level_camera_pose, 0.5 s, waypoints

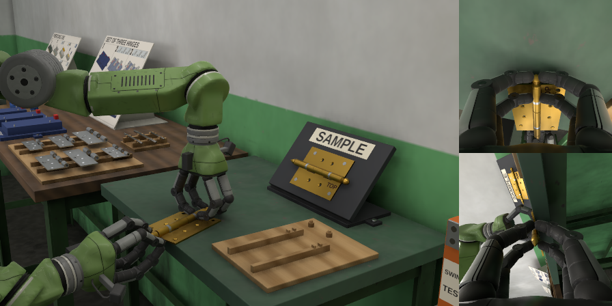R -136 412 865, 70 1 71, -16 98 14, 0, tips 18 -7 146, 18 6 146, -18 11 145, -18 -10 145. L -54 415 987, -2 100 -3, 76 0 -65, 5, tips 19 11 130, 18 -10 130, -18 -10 130, -18 13 130. Base. Camera 415, 0 28 96, 100 0 0
R466603466570501571484598514000t500500500i500500500m500500500r500500500 L487604497498600497576500435005t500500500i500500500m500500500r500500500 B500500500

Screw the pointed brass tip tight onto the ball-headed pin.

R467603466569501572485598513007t500493501i500507501m500505501r500495501 L486604497498600497575500434000t500490494i501519486m501520485r501476482
